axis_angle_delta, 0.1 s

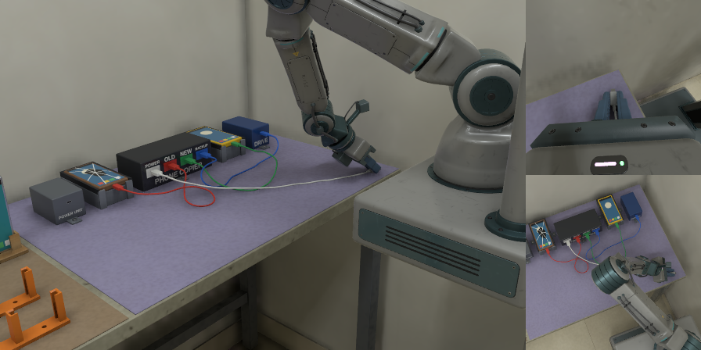R 384 -161 16, -21 -70 -69, -96 29 -1, 12. Camera -340 937 537, 65 -65 -38, -71 -70 -2

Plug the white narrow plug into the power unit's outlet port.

position: 0.1 0.4 0.8; rotation: -0.01 0.01 1.00 0.5; gripper: 0.0
